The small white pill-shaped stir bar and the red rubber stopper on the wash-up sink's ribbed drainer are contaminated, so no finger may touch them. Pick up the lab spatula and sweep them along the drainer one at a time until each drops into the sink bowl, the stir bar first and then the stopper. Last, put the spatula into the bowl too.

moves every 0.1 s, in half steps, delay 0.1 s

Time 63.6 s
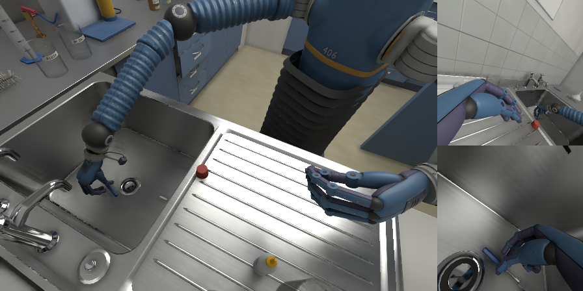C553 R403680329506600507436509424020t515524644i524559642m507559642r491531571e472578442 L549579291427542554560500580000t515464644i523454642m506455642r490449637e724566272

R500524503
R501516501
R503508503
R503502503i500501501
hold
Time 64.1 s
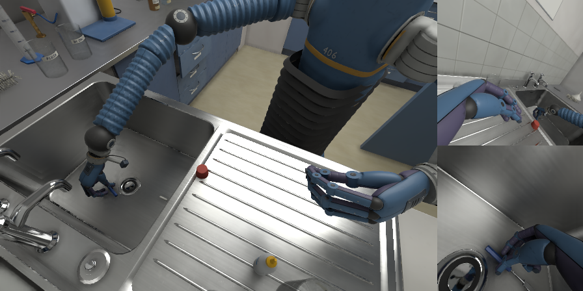C553 R402685329506600507436509424020t515524644i523559641m507559642r491531571e473581441 L549579291427542554560501580000t515464644i523454642m506455642r490449637e724566272

Rt500502500m500499501
Rt500505500i500497501m500496501
hold
Rt500505500i500496501m500495500
Rt500504500i500496501m500495500
Rt500504500i501496501m500495500
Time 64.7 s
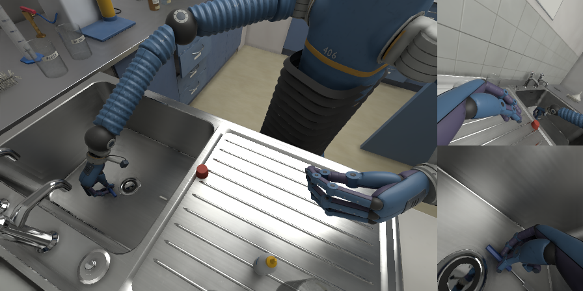C553 R402685329506600507436509424011t515528644i523555642m507555642r491531571e473581440 L549579291427542554560500580000t515464644i523454642m506455642r490449637e724566272

Rt500499500i501501500m500499500
Rt500505500i500500499m500498498r500500499
Rt501508500i499500499r500500496
hold
Ri500499500r500500496
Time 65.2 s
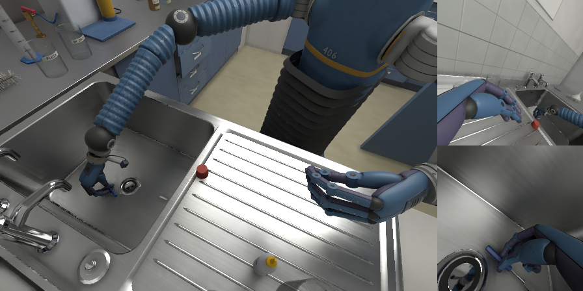C553 R402685329506600507436509424008t515529644i524553641m507552642r491531570e473581440 L549579291427542554560500580000t515464644i523454642m506455642r490449637e724566272

Rt501506500r500501497
Rm499497499r500501497
hold
R503500503
R503498503
hold
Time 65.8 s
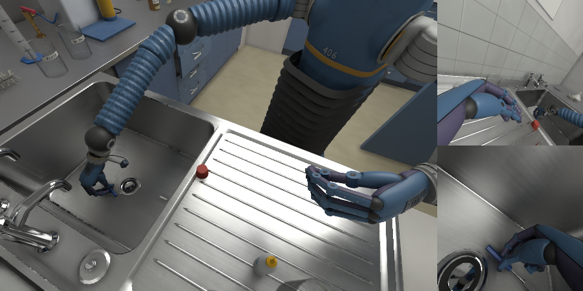C553 R402685329506600507436509424007t515529644i524553641m506552642r491532564e473581440 L549579291427542554560501580000t515464644i523454642m506455642r490449637e724566272

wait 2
R503496503r500501500
hold
R501494501
R501486501i499498499
R501478501
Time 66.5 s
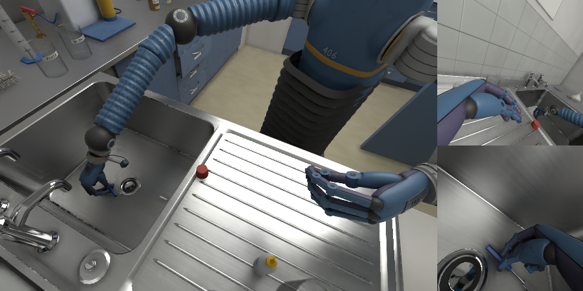C553 R403684329506600507436509424007t515530644i524553642m506552642r491533564e472580441 L549579291427542554560501580000t515464644i523454642m506455642r490449637e724566272

R501480501
hold
hold
hold
R507470502
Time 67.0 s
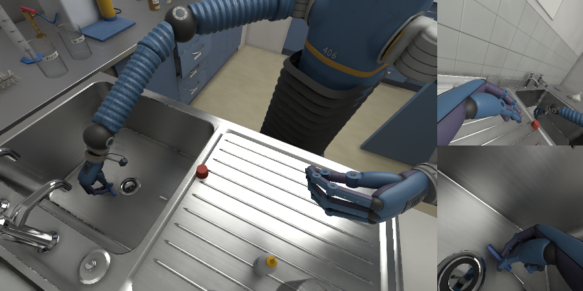C553 R403682329506600507436509424007t515530644i523553641m506552642r491533564e472579441 L549579291427542554560501580000t515464644i523454642m506455642r490449637e724566272

R518438496e496460501
R546404481500498500500t500505500i500498500m500497499e496430501
R577388464500492500500t500506500m500496499r500500499e499418499
R597374456500488500500t500507499i500497499m500495498r500500498e503410497
R605364451501486499500t500509499i500496499m500494497r500501497e510410493
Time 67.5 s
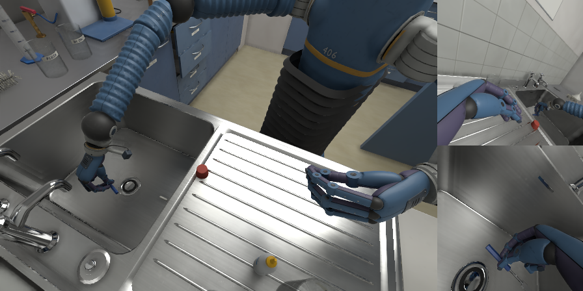C553 R414662323505600507438509422004t515532645i523551641m506551642r491533563e470563444 L549579291427542554560501580000t515464644i523454642m506455642r490449637e724566272

R608358451501486499500t500510499m500493497e516410490
R610358449501486499500t501512499i499495499m500492496r500501498e519422485
R610358449500486500500t501513499m499491496r500501498e522426482
R611364448499486499500r500501498e527430474
R618388447500486497500e530444462
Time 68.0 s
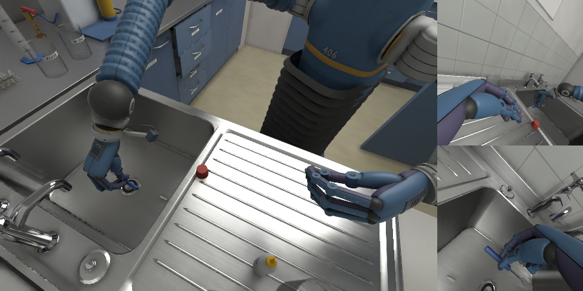C553 R443626310504600508449509415002t515533644i523550642m506551643r491535559e474538443 L549579291427541554560501580000t515464644i523454642m506455642r490449637e724566272

R627430444501486499500e533462451
R631464437500490500500e538472438
R633500438500494500500e539490429
R613516449e535502433
R584510463e529502447
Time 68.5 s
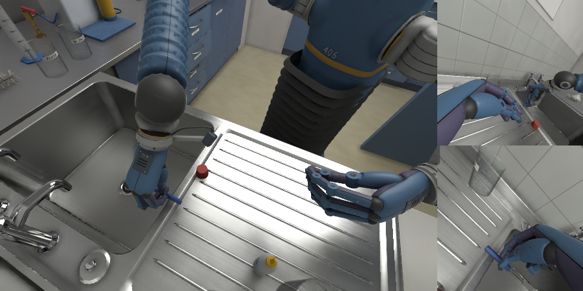C553 R476615294503600509457509410002t514533644i523550642m506551643r491535558e483526432 L549579291427542554560500580000t515464644i523454642m506455642r490449637e724566272

R544512482499500499500t503513499i499495498m500491495r500501499e518508464
R516518496e506518477
R501514504e500518489
L499496504
R500496503
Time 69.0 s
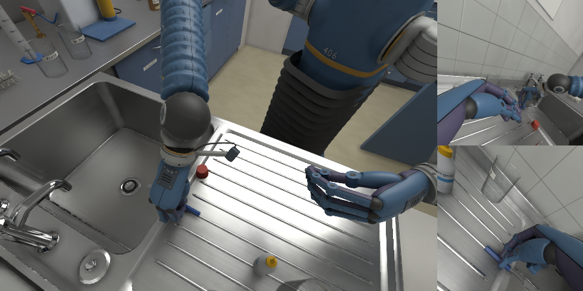C553 R484619290504600509457509410002t516532644i523550642m506550642r491536558e487526425 L549579291427542554560500580000t515464644i523454642m506455642r490449637e724566271

hold
Rt501510499i499496498m500493496 L501496501
Rt500503500i500499499m500498499
Rt500499500i500501500m500501500
hold
R501496501t500499500i500501500m500501500
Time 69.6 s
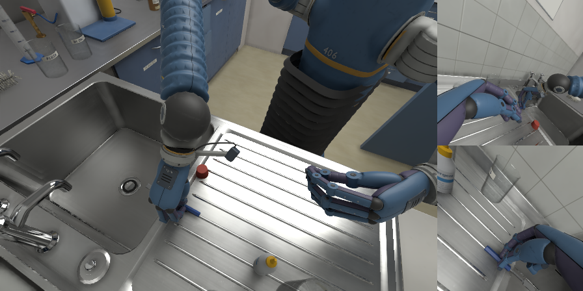C553 R484619290504600509457509410004t515532644i523550642m506551642r491536558e487526425 L549579291427542554560501580000t515464644i523454642m506455642r490449637e724566272

Rt500499500i500502500m500502500
Rt500496500i500503500m500503500
Rt500492501i500507501m500507500r500498504
Rr500496507
Rt499496500i500505500r500496508
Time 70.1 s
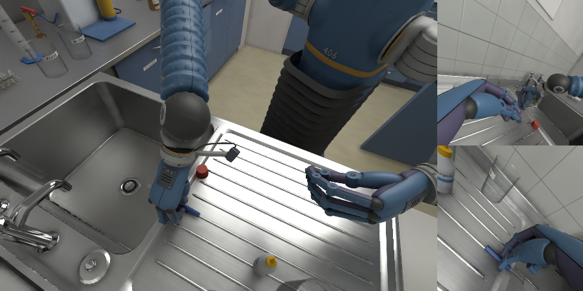C553 R484619290504600509457509410012t515528644i523555642m506555642r491536558e487526425 L549579291427542554560500580000t515464644i523454642m506455642r490449637e724566271

Rr500498508
Rm500501500
Rr500500504
hold
hold
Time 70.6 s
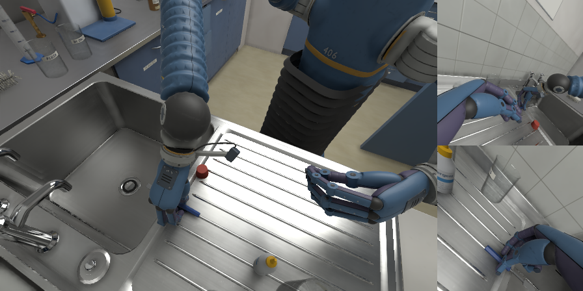C553 R484619290504600509457509410020t515524644i523559642m506560642r491532570e487526425 L549579291427542554560501580000t515464644i523454642m506455642r490449637e724566271

R501502504
R500508506
R499510504
R500506503e494528491
Re494526494
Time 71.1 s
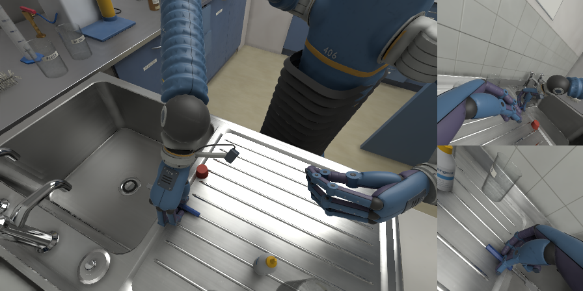C553 R484620290504600508457509410020t515524644i523559642m506559642r491532570e487526425 L549579291427542554560501580000t515464644i523454642m506455642r490449637e724566272

Ri501501501
hold
Rt500502500i501501501m500499500
Rt500505500i500497501m500495500
Rt500505500
Rt500505500i500496501m500495500
Rt500504499i500496500m500495500
